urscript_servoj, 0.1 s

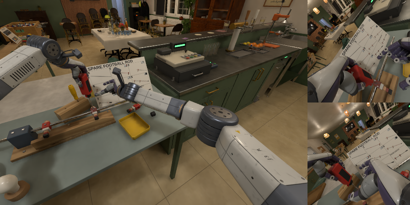R joints 79 -6 -84 56 38 -20 119, 682 285 249, 5 94 -34, 100 -5 0, 58, tips 15 -3 124, 15 97 125, 7 44 74, -10 41 66, -22 39 60. L joints 90 51 -73 68 75 -70 15, 703 381 274, 0 -2 -100, -100 5 0, 35, tips 15 -22 124, 21 -72 126, 4 -73 125, -13 -64 121, -27 -67 109. Torso joints 722. Base. Head 2 38. Camera 134 2 596, 79 3 -62, 4 -100 0
servoj([1.3735, -0.1073, -1.4680, 0.9744, 0.6554, -0.3525, 2.0753]) # right
rq_move(100) # right
set_thumb([0.015, -0.003, 0.124]) # right
set_index([0.015, 0.097, 0.125]) # right
set_middle([0.007, 0.044, 0.074]) # right
set_ring([-0.010, 0.041, 0.066]) # right
set_little([-0.022, 0.039, 0.060]) # right
servoj([1.5778, 0.8829, -1.2720, 1.1943, 1.3163, -1.2231, 0.2602]) # left
rq_move(161) # left
set_thumb([0.015, -0.022, 0.124]) # left
set_index([0.021, -0.072, 0.126]) # left
set_middle([0.004, -0.073, 0.125]) # left
set_ring([-0.013, -0.064, 0.121]) # left
set_little([-0.027, -0.067, 0.109]) # left
set_torso([0.722])
set_base([0.000, 0.000, 0.0000])
set_head([0.0353, 0.6647])

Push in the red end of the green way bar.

servoj([1.3763, -0.1122, -1.4732, 0.9631, 0.6657, -0.3466, 2.0703]) # right
rq_move(101) # right
set_thumb([0.016, -0.003, 0.124]) # right
set_little([-0.021, 0.039, 0.060]) # right
servoj([1.5681, 0.8804, -1.2765, 1.1865, 1.3176, -1.2191, 0.2558]) # left
rq_move(200) # left
set_thumb([0.019, -0.061, 0.108]) # left
set_index([0.020, -0.045, 0.117]) # left
set_middle([0.004, -0.058, 0.120]) # left
set_ring([-0.013, -0.065, 0.121]) # left
set_little([-0.027, -0.068, 0.109]) # left
set_base([0.000, 0.000, 0.0002])
